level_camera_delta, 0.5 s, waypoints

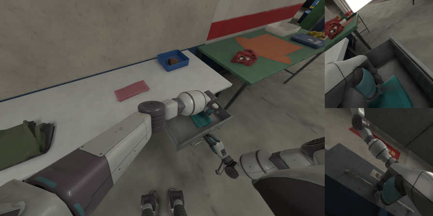R 335 806 295, -42 41 81, -19 -91 36, 0, tips 22 50 152, 31 64 154, 6 63 153. L 385 785 493, -13 99 -8, -84 -15 -52, 1, tips 21 -41 153, 30 -62 155, 8 -62 154. Base. Head -6 54. Camera 1486, 0 81 58, 100 0 0

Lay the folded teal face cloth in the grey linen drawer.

R503498497500500499500t503532485i497477489m501494497 L521516510507489490499t505461483i498526487m499511494 B500500500 E501500
